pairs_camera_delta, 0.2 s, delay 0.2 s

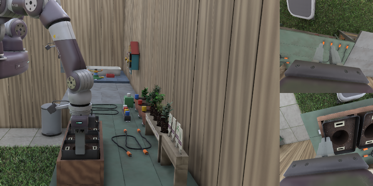R -189 180 983, -4 97 24, -13 -25 96, 3. L -449 -133 1820, -4 98 19, -14 -20 97, 24. Base. Camera 495, 4 -98 -19

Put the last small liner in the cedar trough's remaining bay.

R: position x=+0 y=+6 z=+1 rotation rx=+0.0 ry=-0.6 rz=+0.5 grip=+1 | L: position x=+0 y=+0 z=+0 rotation rx=-0.1 ry=+0.0 rz=+0.0 | base forward=+0 left=+0 turn_left=+0.0
